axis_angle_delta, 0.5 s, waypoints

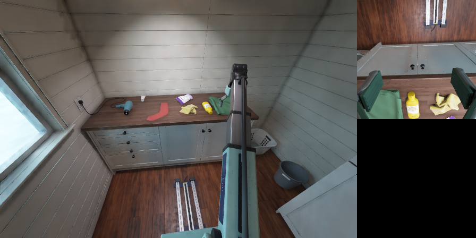R 697 -241 320, 0 0 -100, 0 100 0, 96. Base. Head -6 37. Camera 41 161 734, 79 -8 -60, -10 -99 0

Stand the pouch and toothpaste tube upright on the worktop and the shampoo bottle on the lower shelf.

position: 0.1 0.0 0.0; rotation: -0.17 0.98 0.07 0.1
base: 10.6 0.0 0.0
head: -0.1 0.0
